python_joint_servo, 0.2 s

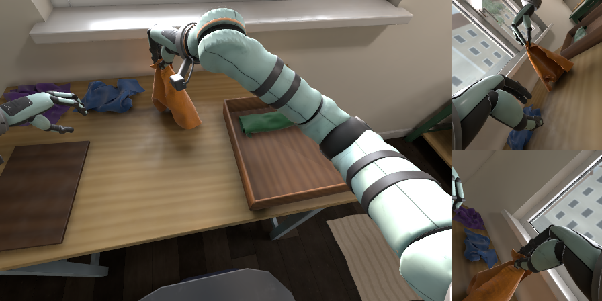R joints 73 29 -36 99 53 -70 48, 630 44 215, 40 31 -86, 67 54 51, 0, tips 13 29 106, 20 41 105, 2 41 107. L joints 41 82 -29 111 107 -32 -10, 558 248 131, 29 -30 -91, -64 64 -42, 36, tips 13 -15 105, 18 -64 106, 4 -63 105. Torso joints 153. Base. Camera 201 -14 490, 53 -14 -84, -18 -98 5
right.servo_j([1.279, 0.506, -0.621, 1.724, 0.931, -1.216, 0.833])
right.gripper.move(0.000)
right.move_thumb(0.013, 0.029, 0.106)
right.move_index(0.020, 0.041, 0.105)
right.move_middle(0.002, 0.041, 0.107)
left.servo_j([0.717, 1.428, -0.508, 1.940, 1.876, -0.564, -0.181])
left.gripper.move(0.036)
left.move_thumb(0.013, -0.015, 0.105)
left.move_index(0.018, -0.064, 0.106)
left.move_middle(0.004, -0.063, 0.105)
torso.move(0.153)
base.move(0.000, 0.000, 0.000)

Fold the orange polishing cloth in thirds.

right.servo_j([1.284, 0.507, -0.586, 1.834, 0.882, -1.282, 0.926])
right.move_thumb(0.014, 0.047, 0.100)
right.move_index(0.017, 0.032, 0.102)
right.move_middle(0.004, 0.034, 0.103)
left.servo_j([0.717, 1.429, -0.508, 1.940, 1.875, -0.563, -0.180])
left.move_middle(0.004, -0.064, 0.105)
